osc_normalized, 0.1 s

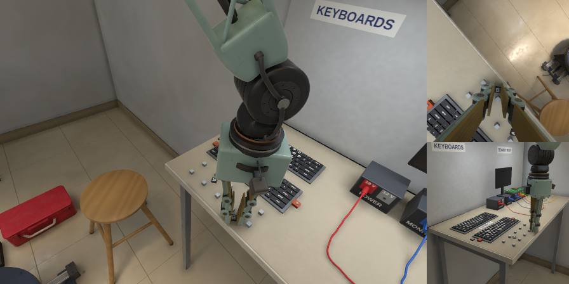R 767 -488 24, 0 0 -100, -66 75 0, 15. Base. Camera 506 -639 495, 56 52 -65, 73 -68 8

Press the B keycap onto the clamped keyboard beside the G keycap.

[0.001, 0.003, 0.032, 0.000, 0.000, 0.000, 0.86, 0.000, 0.000, 0.000]
